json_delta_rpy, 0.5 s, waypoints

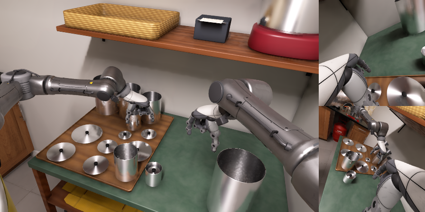R 630 -29 275, 0 0 -100, 7 100 0, 57, tips 10 1 134, 16 102 135, 7 47 80, -11 43 71. L 652 312 146, 2 -1 -100, -87 49 -2, 63, tips 10 4 134, 16 -105 135, 7 -47 80, -11 -43 71. Base. Camera 153 -344 733, 58 62 -52, 75 -66 5

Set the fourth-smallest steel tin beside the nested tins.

{"right": {"position": {"x": 0.1, "y": 0.0, "z": 0.0}, "thumb": {"thumb_x": 0.0, "thumb_y": -1.0, "thumb_z": 0.3}, "middle": {"middle_x": 0.0, "middle_y": 0.0, "middle_z": 0.1}, "ring": {"ring_x": 0.0, "ring_y": 0.0, "ring_z": 0.6}}, "left": {"position": {"x": 56.6, "y": 130.2, "z": -12.5}, "rotation": {"roll": 0.7, "pitch": 1.0, "yaw": 2.2}, "thumb": {"thumb_x": -0.2, "thumb_y": 0.0, "thumb_z": 0.0}, "index": {"index_x": 0.0, "index_y": -0.2, "index_z": 0.0}, "middle": {"middle_x": 0.0, "middle_y": 0.0, "middle_z": 0.1}, "ring": {"ring_x": 0.0, "ring_y": -0.1, "ring_z": -0.5}}, "base": {"forward": 0.0, "left": 0.1, "turn_left": 0.0}}
